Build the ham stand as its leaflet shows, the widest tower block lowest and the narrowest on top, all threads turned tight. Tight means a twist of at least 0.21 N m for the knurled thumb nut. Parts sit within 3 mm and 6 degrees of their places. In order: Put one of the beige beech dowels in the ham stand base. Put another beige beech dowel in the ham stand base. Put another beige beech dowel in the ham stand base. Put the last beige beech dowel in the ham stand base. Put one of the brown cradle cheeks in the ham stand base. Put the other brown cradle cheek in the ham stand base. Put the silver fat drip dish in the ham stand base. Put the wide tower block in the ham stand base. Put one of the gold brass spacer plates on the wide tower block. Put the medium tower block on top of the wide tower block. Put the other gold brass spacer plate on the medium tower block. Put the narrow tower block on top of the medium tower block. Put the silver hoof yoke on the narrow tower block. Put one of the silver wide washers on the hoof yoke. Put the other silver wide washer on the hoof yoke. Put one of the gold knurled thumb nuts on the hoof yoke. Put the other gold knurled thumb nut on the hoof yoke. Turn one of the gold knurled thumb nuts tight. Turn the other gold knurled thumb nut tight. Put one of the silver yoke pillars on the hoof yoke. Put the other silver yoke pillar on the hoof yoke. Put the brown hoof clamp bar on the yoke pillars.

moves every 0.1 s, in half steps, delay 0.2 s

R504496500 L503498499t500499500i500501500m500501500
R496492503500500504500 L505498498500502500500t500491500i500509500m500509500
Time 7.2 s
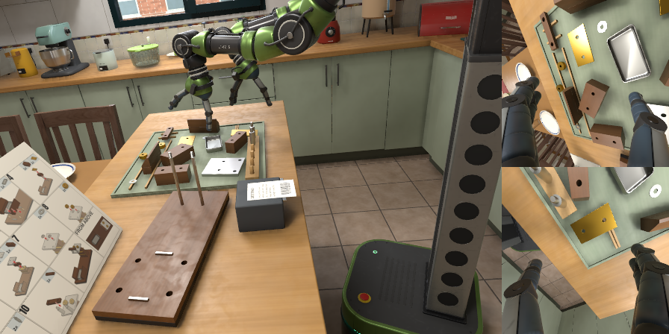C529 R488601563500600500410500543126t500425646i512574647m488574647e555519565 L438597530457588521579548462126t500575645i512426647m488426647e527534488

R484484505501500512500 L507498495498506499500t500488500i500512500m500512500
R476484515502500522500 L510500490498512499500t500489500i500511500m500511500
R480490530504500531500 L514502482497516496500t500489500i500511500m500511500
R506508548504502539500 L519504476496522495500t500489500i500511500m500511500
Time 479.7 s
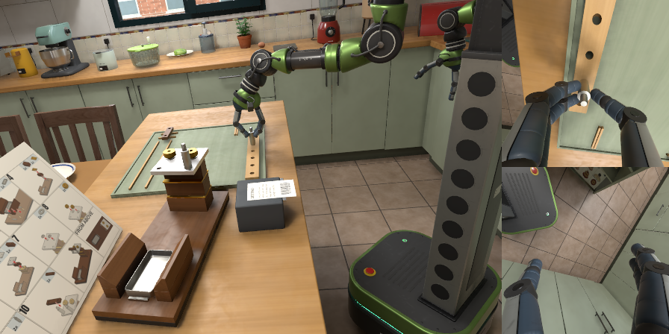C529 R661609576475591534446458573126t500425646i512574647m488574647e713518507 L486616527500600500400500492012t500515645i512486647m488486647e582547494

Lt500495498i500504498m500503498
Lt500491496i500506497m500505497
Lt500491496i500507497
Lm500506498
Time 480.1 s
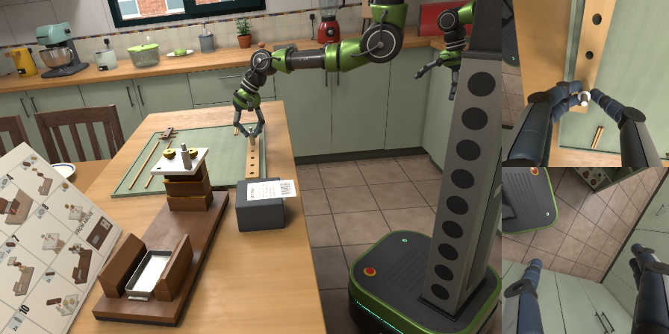C529 R661609576475591534446458573126t500425646i512574647m488574647e713518507 L486616527500600500400500492010t500514646i512487647m488487647e582547494

hold
hold
L502480501
L500458500
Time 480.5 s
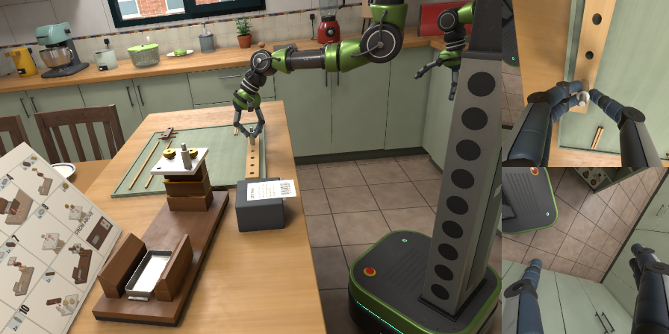C529 R661609576475591534446458573126t500425646i512574647m488574647e713518507 L486616527500600500400500492008t500513645i512488646m488488646e582547494

L496422495
L489394487500498500500
L476372469498492499500
L464362449498486499500
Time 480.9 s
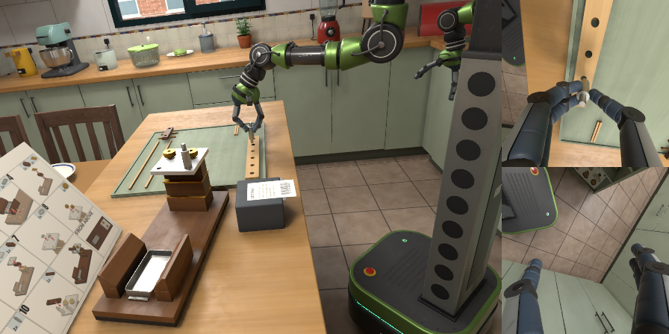C529 R661609576475591534446458573126t500425646i512574647m488574647e713518507 L486610526500600501400500492008t500513645i512487647m488488646e583547494

L451366426498480499500
L441378407500478500500
L434394390500474500500
L429406378500472500500
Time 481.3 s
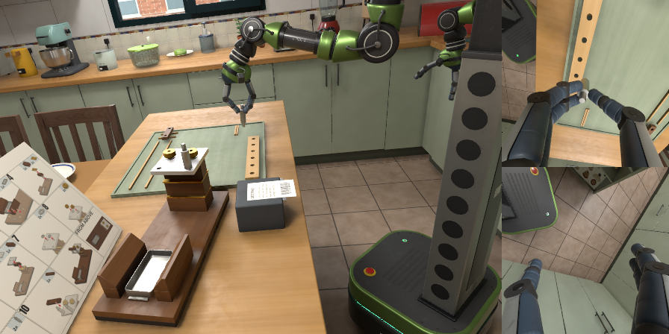C529 R661609576475591534446458573126t500425646i512574647m488574647e713518507 L480590519500600500401500485007t500512644i512488646m488488646e579547495

L427420368498470499500
L428430362498468499500
L428440358498468499500
L427446355497466501500
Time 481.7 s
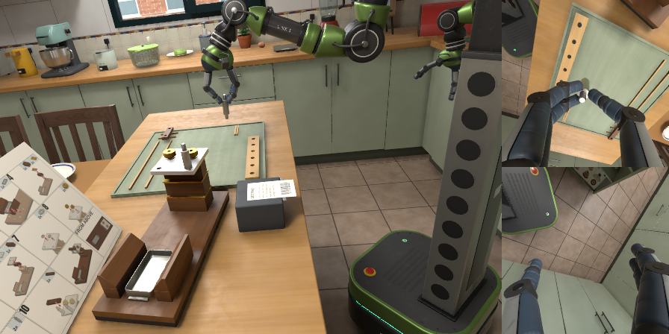C529 R661609576475591534446458573126t500425646i512574647m488574647e713518507 L469576501500600501404501471007t500512644i512488646m488488646e569546495

L429454352497466501500
L430458350497466501500
L433464349499468502500
L434468347499468502500
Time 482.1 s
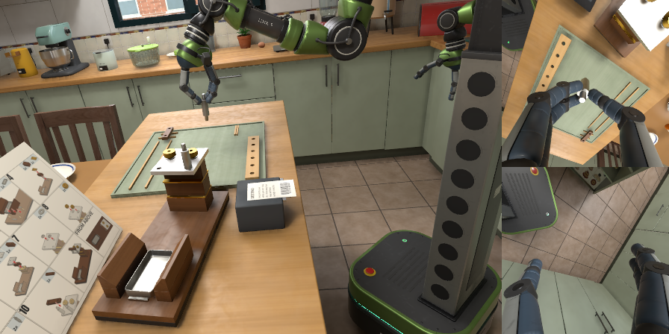C529 R661609576475591534446458573126t500425646i512574647m488574647e713518507 L457568479501600500411501455007t500512644i512488646m488488646e556542492

L438476345499468502500
L439480343499466502500
L441490342499466502500t500494498m500507497
L446500347497468501500
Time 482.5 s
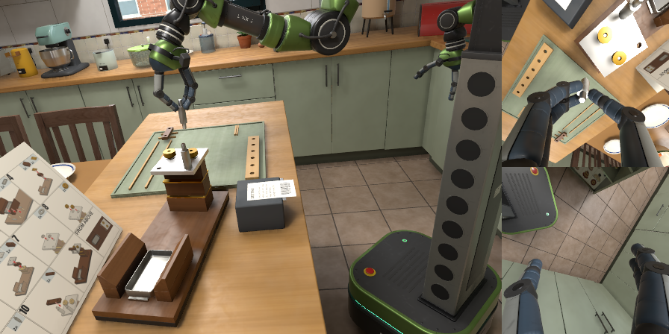C529 R661609576475591534446458573126t500425646i512574647m488574647e713518507 L447564456501600500420501440007t500512644i512488646m488488646e542536484

L454520365497472501500
L466538389497476501500
L479550428
L491552461
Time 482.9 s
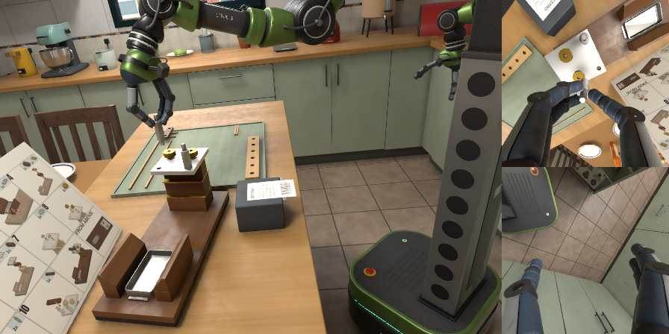C529 R661609576475591534446458573126t500425646i512574647m488574647e713518507 L438565433501600500431501428007t500513645i512488646m488488646e531527474

L498538487
hold
L502508501
hold
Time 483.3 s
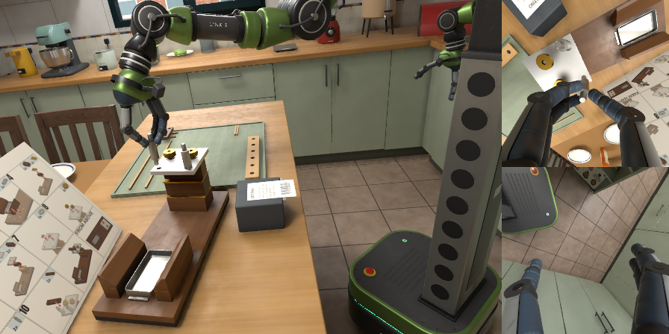C529 R661609576475591534446458573126t500425646i512574647m488574647e713518507 L436573426501600500435500424007t500513645i512488646m488488646e527523470

hold
hold
hold
hold
L504496502
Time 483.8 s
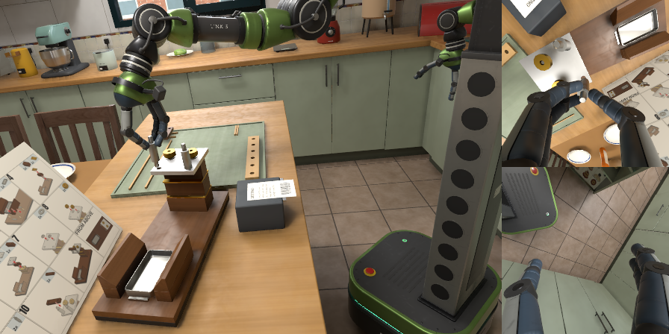C529 R661609576475591534446458573126t500425646i512574647m488574647e713518507 L435573426500600500435500424007t500513645i512488646m488488646e528524470

hold
L504496502
L504496502
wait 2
L502494501504498497500
L503494499505498496500
L503498499
L504508500502500496500
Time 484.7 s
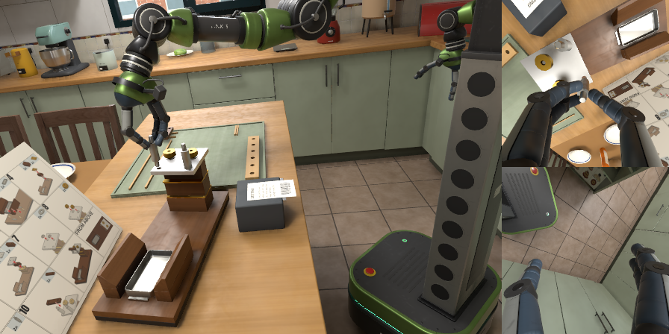C529 R661609576475591534446458573126t500425646i512574647m488574647e713518507 L436573427501600500435501424007t500513645i512488646m488488646e528524470

L502514501
L502518501
L502522501
L504526502
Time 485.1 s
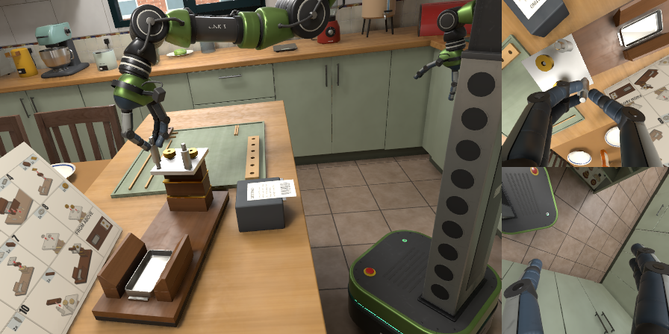C529 R661609576475591534446458573126t500425646i512574647m488574647e713518507 L436574426503600502435503424007t500513645i512488646m488488646e527523470

hold
hold
L502502501
hold
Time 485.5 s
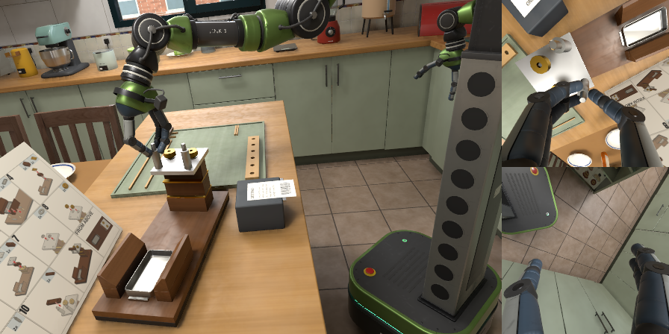C529 R661609576475591534446458573126t500425646i512574647m488574647e713518507 L436578426503600502435503424007t500513645i512488646m488488646e527523470

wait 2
L502498501t500497499i500503499m500503499
Lt500501500i500501500m500501500
Lt500502500i500498500m500498500
L502494501t500503500i500497500m500497500
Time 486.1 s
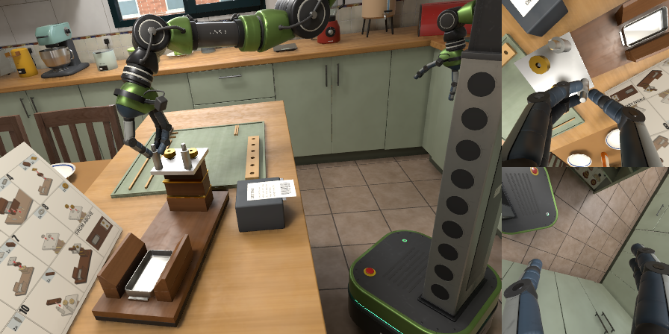C529 R661609576475591534446458573126t500425646i512574647m488574647e713518507 L436579426503600502435503424008t500513645i512488646m488488646e527523470

L502476501t500503500i500496500m500496500
L503458504t500508500i500491500m500491500
L501444516500504500500t500511500i500488500m500488500
L501442537500510500500i500490500m500490500
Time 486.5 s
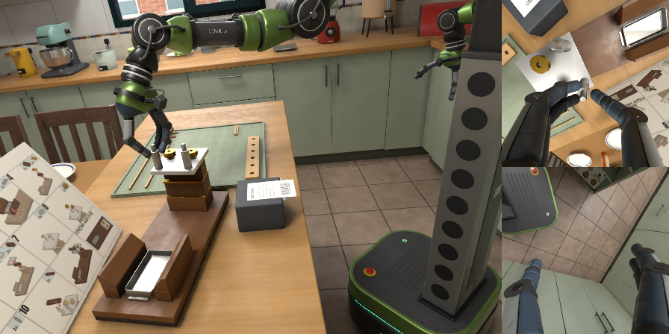C529 R661609576475591534446458573126t500425646i512574647m488574647e713518507 L436577426503600502435503424015t500517645i512484646m488485646e527522470

L499452574500520500500
L498466610500528500500
L497480643500536500500
L497488664502542501500
